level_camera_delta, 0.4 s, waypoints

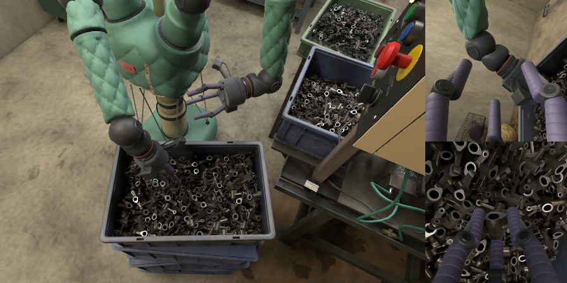R -106 773 316, 36 93 -9, 79 -35 -49, 29. L -34 573 446, -92 0 -39, -29 66 69, 62. Camera 871, 3 87 50, 100 -4 0

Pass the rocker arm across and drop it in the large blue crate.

R500545490482505530472 L500500500501499499499
